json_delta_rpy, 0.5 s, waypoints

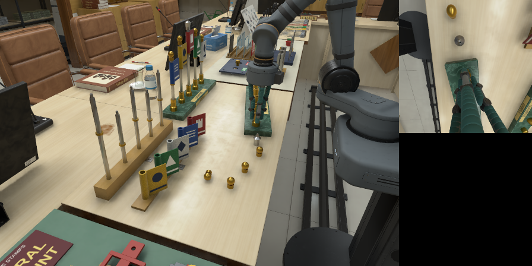R 415 -72 61, -1 0 -100, 69 73 -1, 23. Base. Camera 293 848 535, 30 -80 -52, -93 -36 0

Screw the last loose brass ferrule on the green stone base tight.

{"arm": {"position": {"x": 0.3, "y": -0.3, "z": 0.0}, "rotation": {"roll": 0.0, "pitch": 0.0, "yaw": -38.7}, "grip": 0.12}, "base": {"forward": 0.0, "left": -0.2, "turn_left": 0.0}}
